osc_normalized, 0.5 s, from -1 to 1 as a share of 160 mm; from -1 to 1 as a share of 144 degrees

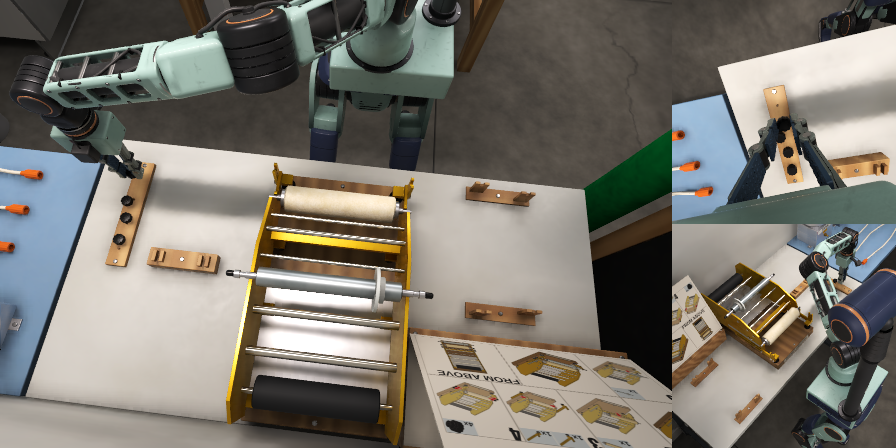R 348 -521 88, -1 -2 -100, -4 100 -2, 23. Base. Camera 699 -42 871, -33 -2 -94, -10 100 1

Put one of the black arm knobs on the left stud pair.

[-0.016, 0.640, 0.297, -0.043, 0.023, 0.149, 0.81, 0.000, 0.000, 0.000]
